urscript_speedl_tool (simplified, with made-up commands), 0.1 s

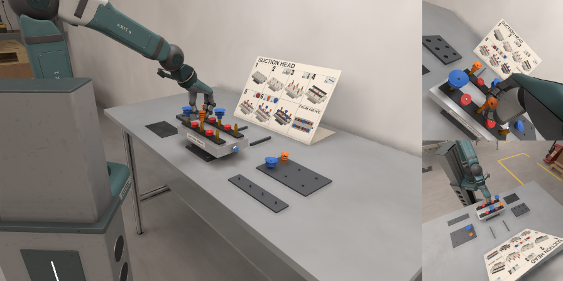R -36 362 974, 0 100 0, 80 0 60, 15, tips 16 33 124, 24 63 125, 6 63 125. Base. Camera 511, 0 43 90, 100 1 0

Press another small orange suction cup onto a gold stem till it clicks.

speedl(in_tool([0.001, 0.000, 0.017, 0.00, 0.00, 0.00]), a=5)
rq_move(253)
set_thumb([0.000, 0.000, 0.000])
set_index([0.000, 0.000, 0.000])
set_middle([0.000, 0.000, 0.000])
set_base([0.000, 0.000, 0.00])
